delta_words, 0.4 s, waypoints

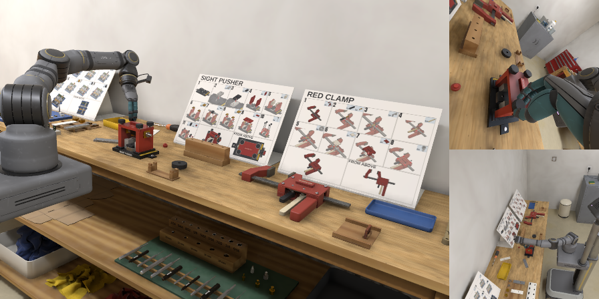R -310 304 1358, 0 100 1, 25 1 -97, 16, tips 11 25 105, 20 54 105, 4 54 105. Base. Camera 422, 2 28 96, 100 -7 0

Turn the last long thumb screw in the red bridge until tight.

R up 5 ccw 41 open 5t500497500i500503500m500503500 B500500500
